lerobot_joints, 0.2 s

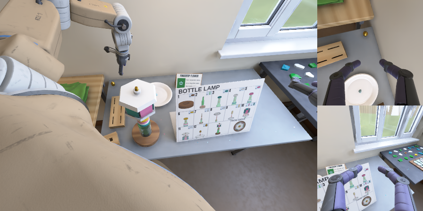R joints 104 37 -110 116 -21 -48 -148, 568 -119 396, 87 35 -34, 37 -93 -1, 38, tips 0 -27 146, 0 27 146. L joints 109 58 -131 83 -70 -11 -33, 399 591 189, 8 38 -92, 83 49 28, 46, tips 0 31 146, 0 -31 147. Torso joints 507. Base. Head 40 55. Camera 77 48 665, 44 37 -82, 64 -77 0
{"right_j1.pos": 104.5, "right_j2.pos": 37.4, "right_j3.pos": -109.9, "right_j4.pos": 115.7, "right_j5.pos": -21.3, "right_j6.pos": -48.3, "right_j7.pos": -148.1, "right_grip.pos": 30, "right_thumb_x.pos": 0.0, "right_thumb_y.pos": -27.3, "right_thumb_z.pos": 145.7, "right_index_x.pos": 0.0, "right_index_y.pos": 26.8, "right_index_z.pos": 146.1, "left_j1.pos": 108.5, "left_j2.pos": 58.4, "left_j3.pos": -131.1, "left_j4.pos": 83.4, "left_j5.pos": -69.6, "left_j6.pos": -10.9, "left_j7.pos": -32.8, "left_grip.pos": 36, "left_thumb_x.pos": 0.0, "left_thumb_y.pos": 31.0, "left_thumb_z.pos": 146.4, "left_index_x.pos": 0.0, "left_index_y.pos": -31.2, "left_index_z.pos": 146.8, "t1.pos": 506.5, "forward.pos": 0.0, "left.pos": 0.0, "turn_left.pos": 0.0, "pan.pos": 40.0, "tilt.pos": 55.1}

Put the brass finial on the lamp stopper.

{"right_j1.pos": 104.9, "right_j2.pos": 37.4, "right_j3.pos": -109.5, "right_j4.pos": 115.7, "right_j5.pos": -22.3, "right_j6.pos": -48.1, "right_j7.pos": -147.4, "right_grip.pos": 30, "right_thumb_x.pos": 0.0, "right_thumb_y.pos": -27.4, "right_thumb_z.pos": 145.8, "right_index_x.pos": 0.0, "right_index_y.pos": 26.6, "right_index_z.pos": 146.1, "left_j1.pos": 100.6, "left_j2.pos": 64.3, "left_j3.pos": -127.5, "left_j4.pos": 77.7, "left_j5.pos": -62.4, "left_j6.pos": -15.3, "left_j7.pos": -63.9, "left_grip.pos": 36, "left_thumb_x.pos": 0.0, "left_thumb_y.pos": 31.1, "left_thumb_z.pos": 146.4, "left_index_x.pos": 0.0, "left_index_y.pos": -31.1, "left_index_z.pos": 146.8, "t1.pos": 503.2, "forward.pos": 0.0, "left.pos": 0.1, "turn_left.pos": 0.0, "pan.pos": 39.9, "tilt.pos": 55.1}
